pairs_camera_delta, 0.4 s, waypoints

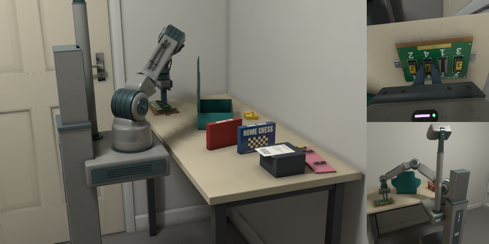R -98 -99 2278, 4 95 31, -29 -29 91, 15. Base. Camera 635, -3 -95 -30

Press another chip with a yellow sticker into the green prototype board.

position x=+0 y=-4 z=-1 rotation rx=-0.1 ry=+0.0 rz=+0.1 grip=+15 | base forward=+0 left=+0 turn_left=+0.0
